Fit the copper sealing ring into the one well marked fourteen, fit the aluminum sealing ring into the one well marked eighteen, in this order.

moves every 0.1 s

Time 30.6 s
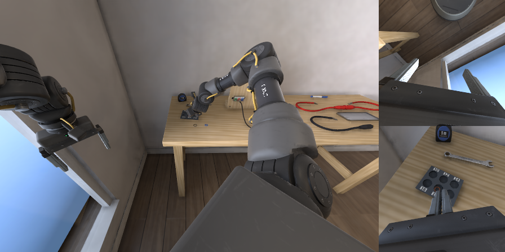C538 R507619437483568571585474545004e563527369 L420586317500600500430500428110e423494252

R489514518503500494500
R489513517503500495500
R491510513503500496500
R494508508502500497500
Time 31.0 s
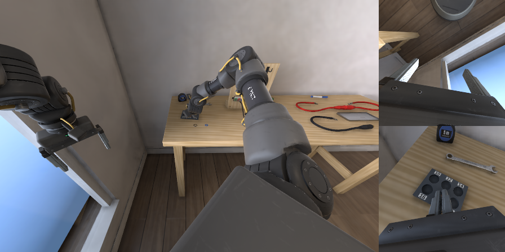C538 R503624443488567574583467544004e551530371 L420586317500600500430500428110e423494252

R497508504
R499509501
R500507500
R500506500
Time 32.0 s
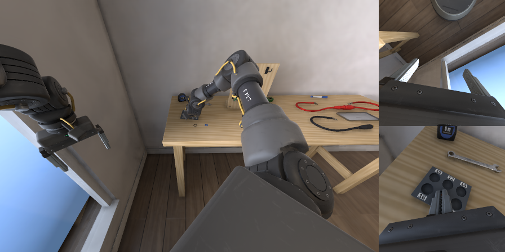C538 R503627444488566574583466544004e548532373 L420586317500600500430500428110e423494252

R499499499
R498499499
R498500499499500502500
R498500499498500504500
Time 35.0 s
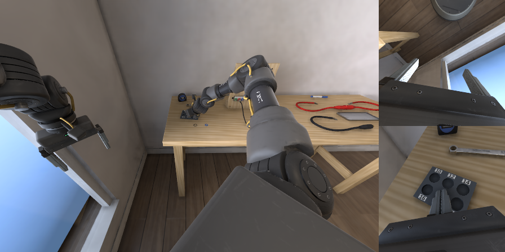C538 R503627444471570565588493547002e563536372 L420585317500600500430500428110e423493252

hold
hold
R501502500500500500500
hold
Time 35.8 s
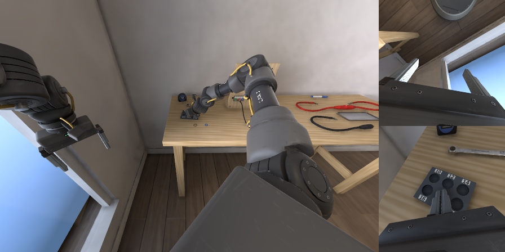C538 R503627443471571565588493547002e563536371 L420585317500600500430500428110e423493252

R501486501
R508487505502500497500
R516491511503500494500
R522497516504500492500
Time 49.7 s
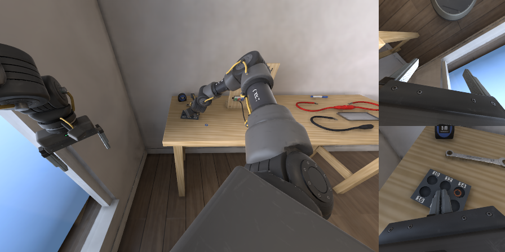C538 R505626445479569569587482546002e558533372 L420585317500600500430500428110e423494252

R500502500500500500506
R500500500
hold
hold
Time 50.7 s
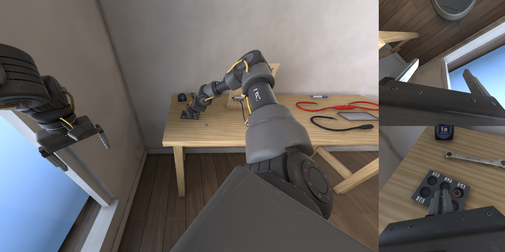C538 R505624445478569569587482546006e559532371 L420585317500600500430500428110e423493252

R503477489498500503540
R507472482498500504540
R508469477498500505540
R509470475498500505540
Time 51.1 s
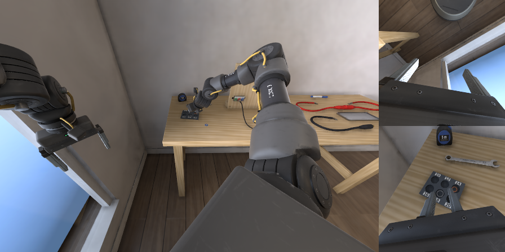C538 R507613438474570567588488547038e569527368 L420585317500600500430500428110e423494252

R509473475497500504540
R507479480498500503540e526497489
R504485486498500502540
R502493493499500501536
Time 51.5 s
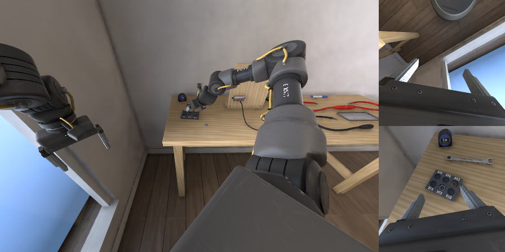C538 R510605430471570565588493547095e579525363 L420585317500600500430500428110e423493252

hold
hold
hold
hold
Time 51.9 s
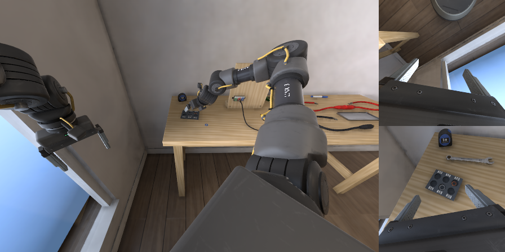C538 R510605430471570565588493547110e580525362 L420585317500600500430500428110e423493252

hold
hold
hold
hold
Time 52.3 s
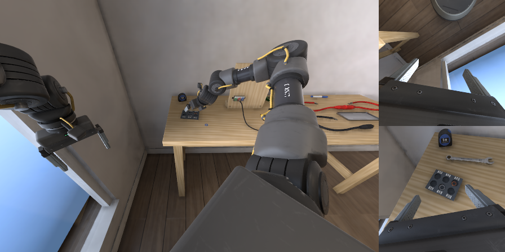C538 R510605430471570565588493547110e580525362 L420585317500600500430500428110e423493252

done
